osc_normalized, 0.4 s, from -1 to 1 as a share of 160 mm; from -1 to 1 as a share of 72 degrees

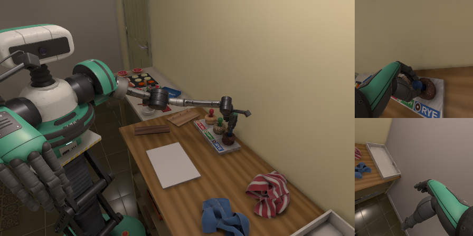R 448 -262 537, 0 0 -100, 100 0 0, 96, tips 15 -12 123, 21 106 124, 4 106 125, -13 107 122, -28 104 102. L 514 626 127, -1 1 -100, 3 -100 -1, 22, tips 15 -27 125, 24 -63 125, 7 -65 126, -10 -41 60, -22 -40 54. Base. Camera 785 -367 841, -44 71 -55, 85 53 0

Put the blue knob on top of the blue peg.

[0.000, 0.000, 0.000, 0.000, 0.000, 0.000, -1.00, 0.000, 0.000, 0.000, 0.000, 0.000, 0.000, 0.000, 0.000, 0.000, 0.000, 0.000, 0.000, 0.000, 0.000, 0.000, 0.000, 0.001, 0.040, 0.000, 0.000, 0.000, 0.34, 0.000, 0.027, 0.000, 0.001, -0.045, -0.001, 0.000, -0.036, 0.000, 0.000, 0.000, 0.012, 0.001, 0.003, 0.016, 0.000, 0.000, 0.000]
